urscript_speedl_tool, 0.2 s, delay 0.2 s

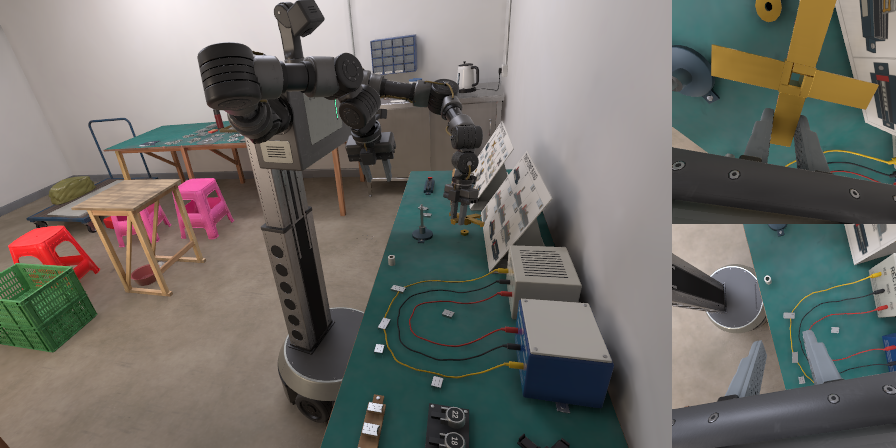R 63 366 938, 16 93 33, 95 -5 -31, 42. L 341 669 1199, -14 98 -15, 56 -4 -83, 24. Base. Camera 780, -6 46 88, 99 13 0

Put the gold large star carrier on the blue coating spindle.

speedl(in_tool([0.092, 0.033, 0.210, -0.16, 1.21, 0.19]), a=5) # right
rq_move(158) # right
speedl(in_tool([-0.177, -0.028, -0.106, -0.27, -1.29, -0.27]), a=5) # left
rq_move(255) # left
set_base([0.000, 0.000, 0.00])
